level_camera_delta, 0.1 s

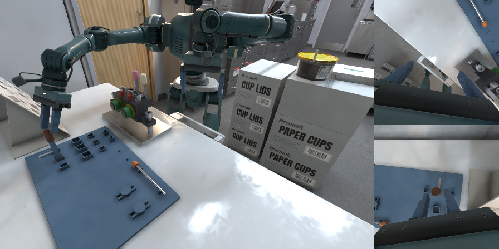R -436 358 499, -21 89 -41, -90 -1 44, 37. L 53 264 588, 0 100 0, -98 0 21, 110. Base. Camera 498, 1 56 83, 100 -2 0

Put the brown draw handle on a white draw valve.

R496518491500500500500 L500500500 B500500500
